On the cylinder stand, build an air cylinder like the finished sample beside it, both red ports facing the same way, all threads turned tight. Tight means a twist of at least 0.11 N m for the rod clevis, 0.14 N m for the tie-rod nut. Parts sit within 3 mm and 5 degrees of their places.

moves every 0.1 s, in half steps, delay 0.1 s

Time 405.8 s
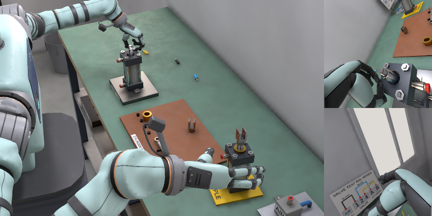C538 R524641397556539574581496441081t513490603i518589604m503590605e424652340 L463723629500600500402500518003t513472590i516451592m506463560e379678597

Li501508496
Lt499491497i500508496
Lt500491497
Lt496500500i503500500
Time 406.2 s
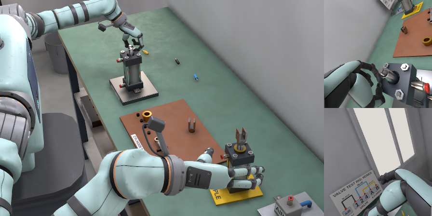C538 R524641397556539574581496441081t513490603i518589604m503590605e424652340 L462723628500600500402500518001t510471590i521453592m506463560e379678597

Lt494502500i503496500
Lt496503500
Lt501503500i499495500
Lt506503500i494495500
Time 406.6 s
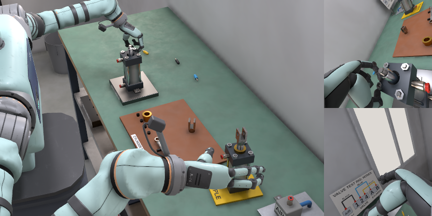C538 R524641397556539574581496441081t513490603i518589604m503590605e424652340 L463723629500600500402500518004t505473590i524450592m506463560e379678597

Lt510503500i491496500
Lt509502500i493499500
Lt505499499i496503499
Lt502494498i500508498
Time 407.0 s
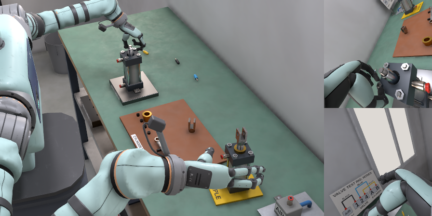C538 R524641397556539574581496441081t513490603i518589604m503590605e424652340 L463723629500600500402500518009t514476590i516446592m506463560e379678597

Lt500491497i501510497
Lt498492498i501509498
Li501508497
Lt498492497
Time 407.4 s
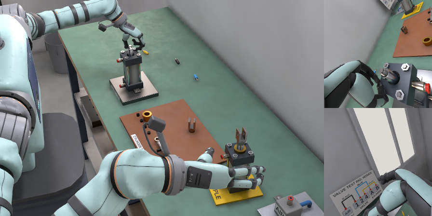C538 R524641397556539574581496441081t513490603i518589604m503590605e424652340 L463723629500600500402500518004t515474590i515450592m506463560e379678597

Li502508496
Lt498491496i503508496
Lt497491496i503509496
Lt497490496
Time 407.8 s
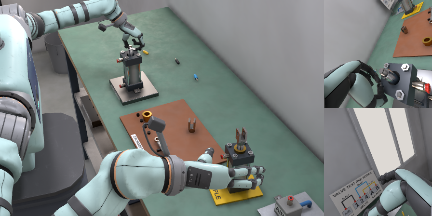C538 R524641397556539574581496441081t513490603i518589604m503590605e424652340 L463723629500600500402500518004t514473591i516451592m506463560e379678597

Li500509496
Lt499490497
Lt496499500i503500500
Lt494501500i504497500
